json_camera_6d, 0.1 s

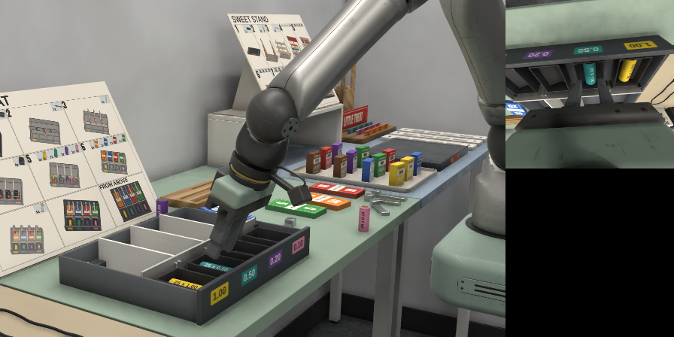R -48 118 1051, -35 86 38, -50 18 -85, 29. Base. Camera 415, 2 -97 -22
{"arm": {"position": [-0.048, 0.118, 1.051], "rotation": [0.795, 0.484, -0.365, -0.499, 0.179, -0.848], "gripper": 0.029}, "base": [0.000, 0.000, 0.000]}

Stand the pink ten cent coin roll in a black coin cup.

{"arm": {"position": [-0.029, 0.099, 1.068], "rotation": [0.827, 0.391, -0.404, -0.499, 0.178, -0.848], "gripper": 0.029}, "base": [0.000, 0.000, 0.000]}
